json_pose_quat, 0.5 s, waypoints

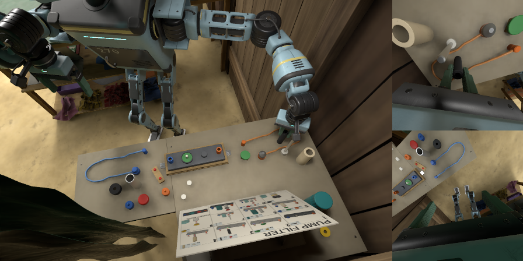R 432 4 376, 0 0 -100, 0 -100 0, 110. L 326 727 80, -1 1 -100, -24 -97 -1, 22. Base. Camera 794 486 889, -47 -13 -87, -17 98 -6
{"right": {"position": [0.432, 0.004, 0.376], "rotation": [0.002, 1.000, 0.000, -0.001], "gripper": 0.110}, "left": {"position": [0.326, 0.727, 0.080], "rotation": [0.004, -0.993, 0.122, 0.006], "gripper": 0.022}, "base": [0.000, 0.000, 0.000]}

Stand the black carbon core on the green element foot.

{"left": {"position": [0.345, 0.679, 0.126], "rotation": [0.005, -0.983, 0.184, 0.004], "gripper": 0.016}}
